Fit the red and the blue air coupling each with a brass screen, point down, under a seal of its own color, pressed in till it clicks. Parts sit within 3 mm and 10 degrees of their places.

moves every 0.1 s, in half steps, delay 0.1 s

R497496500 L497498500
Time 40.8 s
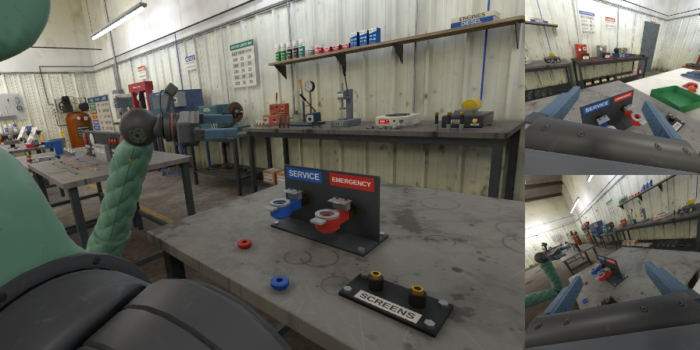C514 R586515334483507598598511517110e579630245 L482515443598507518516521403110e364616457

Le481490504
Le452466513
Le429448518
Le424442519
R496498498 L496496498e427440516
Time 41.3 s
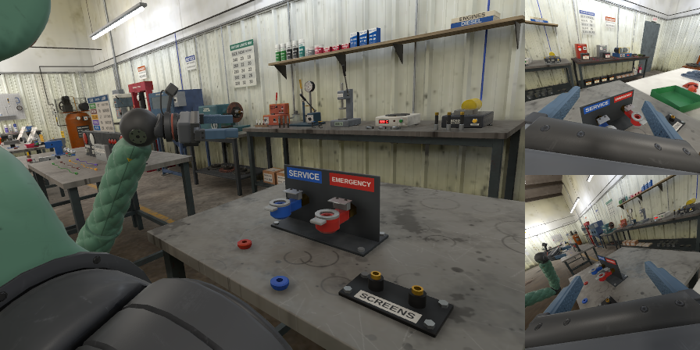C514 R586515334483507598598511517110e579629245 L482516443598507518516521404110e356610459

Le430438514
Le436436511
Le437438510
Le443438507
Le447436506
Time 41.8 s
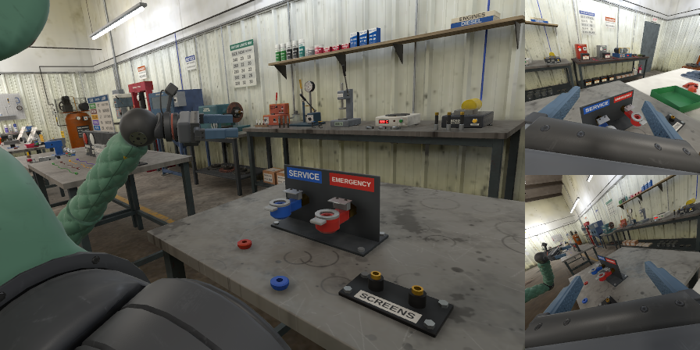C514 R586515334483507598598511517110e579630245 L482516443598507518516521404110e338593463

Le449436504
Le453438503
Le459440500
Le463442499
Le475460499
